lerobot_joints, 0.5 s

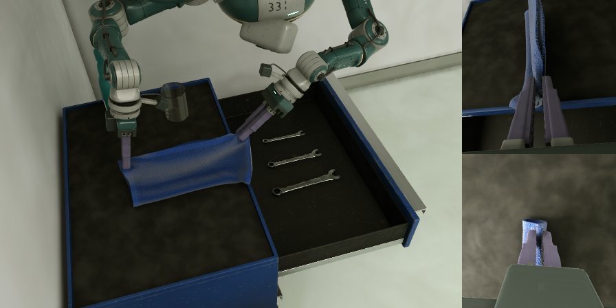R joints 84 75 -84 85 75 -85 100, 357 -459 1086, 12 -21 -97, -99 -3 -12, 6. L joints 57 7 -69 85 70 -52 153, 347 -171 1082, 9 -78 -62, -99 -2 -11, 8. Torso joints 697. Camera 1149 -370 1891, -67 14 -73, 26 96 -5
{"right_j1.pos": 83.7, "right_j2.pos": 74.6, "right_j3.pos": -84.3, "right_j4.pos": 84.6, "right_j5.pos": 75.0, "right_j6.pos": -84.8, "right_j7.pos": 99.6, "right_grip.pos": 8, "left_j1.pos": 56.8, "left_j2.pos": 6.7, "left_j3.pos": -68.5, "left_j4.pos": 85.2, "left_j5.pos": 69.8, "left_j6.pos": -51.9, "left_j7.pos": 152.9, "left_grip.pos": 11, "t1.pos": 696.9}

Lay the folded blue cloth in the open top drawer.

{"right_j1.pos": 87.8, "right_j2.pos": 61.4, "right_j3.pos": -81.1, "right_j4.pos": 91.6, "right_j5.pos": 70.9, "right_j6.pos": -91.1, "right_j7.pos": 119.2, "right_grip.pos": 2, "left_j1.pos": 66.8, "left_j2.pos": 18.3, "left_j3.pos": -63.4, "left_j4.pos": 88.3, "left_j5.pos": 75.5, "left_j6.pos": -64.4, "left_j7.pos": 146.5, "left_grip.pos": 10, "t1.pos": 700.8}
